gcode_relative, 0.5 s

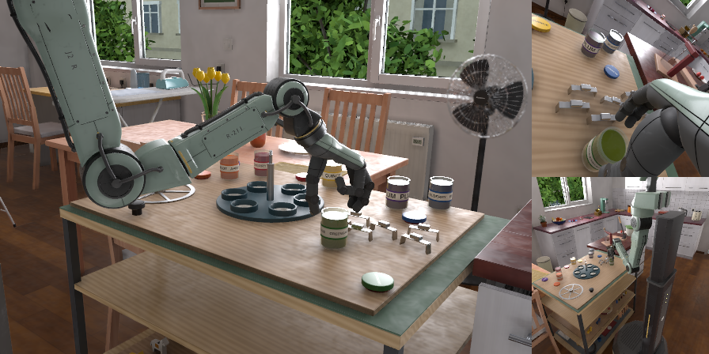R 565 -217 103, 0 0 -100, 88 -48 0, 71, tips 20 11 149, 31 101 150, 8 102 150, -13 48 80. Base. Camera -305 -811 457, 71 65 -27, 67 -74 1

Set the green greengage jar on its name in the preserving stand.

G91 G1 X-0.6 Y-1.4 Z-28.7 A0.0 B0.1 C0.1 S57.9
M100 (thumb) 0.0 7.4 0.0
M100 (index) 0.0 -8.9 0.1
M100 (middle) 0.0 -8.0 0.0
